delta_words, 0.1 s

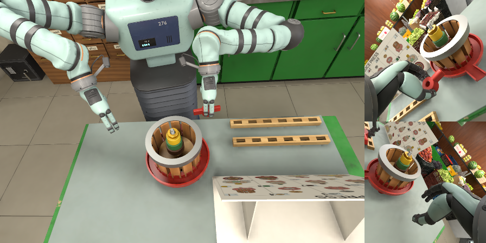R -253 482 372, 0 100 0, 49 0 -87, 44, tips 13 11 105, 20 68 105, 5 67 105. L 36 533 442, 0 100 0, -8 0 100, 26, tips 13 -19 105, 20 -58 105, 5 -57 105. Base. Camera 686, -7 80 60, 100 8 0

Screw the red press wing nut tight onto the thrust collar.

R left 1 tipaway 0 open 1t500500500i500500500m500500500 L left 30 up 45 near 30 ccw 3 close 15t501484496i499507498m500507497 B500500500
